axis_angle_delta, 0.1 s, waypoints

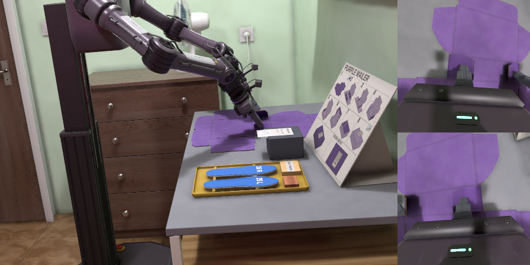R 603 -57 35, 50 14 -85, -1 -99 -17, 0. L 604 123 50, 50 -15 -85, 0 -98 18, 0. Base. Camera 520 -1882 567, -8 95 -29, 99 6 -9

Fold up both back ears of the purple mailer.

right position: -0.1 -1.1 1.3; rotation: -0.65 -0.47 0.59 0.2
left position: -0.3 3.6 4.8; rotation: -0.04 0.88 -0.46 0.1; gripper: 0.0
base: -0.1 -0.1 0.0
